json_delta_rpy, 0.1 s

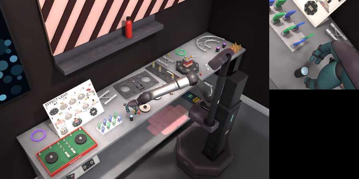R 376 585 98, 1 1 -100, 93 38 1, 39, tips 15 20 124, 24 74 125, 6 74 125, -10 40 66, -21 39 59. Base. Camera -707 1461 1588, 57 -48 -67, -65 -76 -1

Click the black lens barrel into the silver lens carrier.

{"arm": {"position": {"x": 1.6, "y": 0.1, "z": -9.5}, "grip": 0.42}}
